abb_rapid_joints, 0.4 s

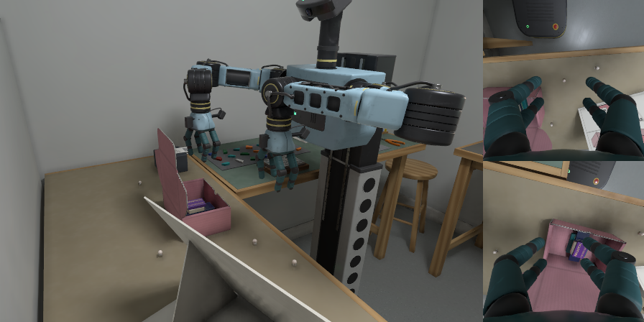R joints 97 31 -91 102 96 -92 -35, 446 -75 180, 0 0 -100, -28 96 0, 54, tips 19 -35 131, 19 35 131, -19 35 131, -19 -35 131. L joints 106 64 -97 135 100 -90 -19, 339 191 184, 0 0 -100, 0 100 0, 63, tips 18 40 131, 19 -39 131, -19 -39 131, -19 39 131. Torso joints 672. Base. Camera 736 806 521, -41 -84 -37, -90 43 1
T_ROB_R: MoveAbsJ [96.8,31.2,-90.5,102.2,96.0,-91.6,-35.5], vmax, fine, tool0;
T_ROB_R: g_MoveTo 53.6;
T_ROB_R: Set_thumb [18.8,-34.6,131.1];
T_ROB_R: Set_index [18.6,35.2,130.9];
T_ROB_R: Set_middle [-18.6,35.1,130.8];
T_ROB_R: Set_ring [-18.6,-34.9,130.8];
T_ROB_L: MoveAbsJ [106.2,63.6,-96.9,135.3,100.5,-90.5,-18.7], vmax, fine, tool0;
T_ROB_L: g_MoveTo 63.0;
T_ROB_L: Set_thumb [18.0,39.8,131.1];
T_ROB_L: Set_index [18.6,-39.4,130.8];
T_ROB_L: Set_middle [-18.6,-39.3,130.6];
T_ROB_L: Set_ring [-18.6,39.2,130.5];
Set_torso [672.3];
Set_base [0.0,0.0,0.0];

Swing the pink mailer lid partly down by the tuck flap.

T_ROB_R: MoveAbsJ [97.9,31.2,-90.7,102.1,97.0,-91.8,-35.5], vmax, fine, tool0;
T_ROB_R: g_MoveTo 54.5;
T_ROB_R: Set_thumb [18.8,-34.8,131.1];
T_ROB_R: Set_index [18.6,35.5,130.9];
T_ROB_R: Set_middle [-18.6,36.3,130.9];
T_ROB_R: Set_ring [-18.6,-36.0,130.8];
T_ROB_L: MoveAbsJ [107.1,63.6,-96.5,135.0,101.6,-91.1,-18.9], vmax, fine, tool0;
T_ROB_L: g_MoveTo 63.3;
T_ROB_L: Set_index [18.6,-39.7,130.9];
T_ROB_L: Set_middle [-18.6,-39.7,130.6];
T_ROB_L: Set_ring [-18.6,40.3,130.5];
Set_torso [703.6];
Set_base [0.1,0.1,0.0];
